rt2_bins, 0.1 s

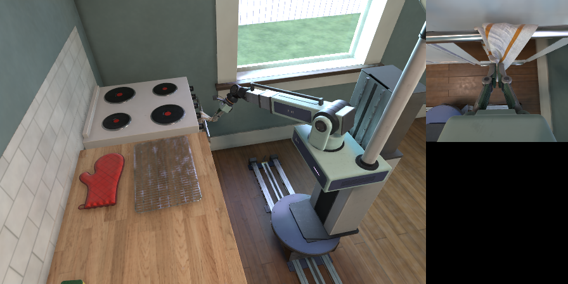R 479 -524 764, 64 0 -77, 0 -100 0, 2. Base. Camera 710 816 1788, -12 -73 -67, -98 19 -3

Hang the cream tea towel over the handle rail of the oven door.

0 127 128 115 128 126 128 244 128 128 128
